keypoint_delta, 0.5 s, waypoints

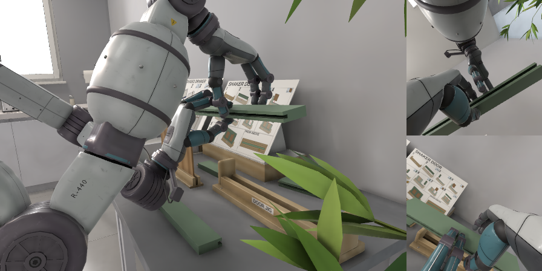R 82 58 606, 16 98 9, 87 -18 47, 72, tips 21 12 153, 30 104 155, 6 105 155. L 48 82 640, 88 -15 45, 16 99 2, 14, tips 20 -41 153, 29 -75 155, 6 -76 154. Base. Camera 342, -1 21 98, 100 4 0

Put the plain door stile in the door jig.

R451470421531502515527483490t500504500i500499500m500498500 L527458579498603431522633436t503479493i500515495m500506498 B500500500
